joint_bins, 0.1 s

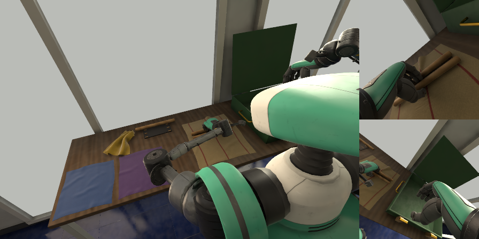R joints 125 82 -69 128 -85 99 -134, 378 -278 325, 0 0 -100, 100 0 0, 45, tips 15 17 124, 21 77 125, 4 77 125, -12 77 122, -28 80 110. L joints 74 27 -83 108 17 -82 80, 541 -11 20, 25 0 -97, -97 3 -25, 25, tips 15 -27 124, 21 -67 125, 4 -67 125, -13 -68 121, -28 -69 109. Torso joints 225. Base. Camera -90 318 700, 75 -17 -63, -29 -95 -8

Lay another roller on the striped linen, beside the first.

128 128 128 128 128 128 128 119 128 128 128 128 128 128 128 128 128 128 128 128 128 128 128 130 128 131 131 131 125 126 69 128 128 128 128 128 128 128 128 128 128 128 128 128 128 128 128 128 128 128
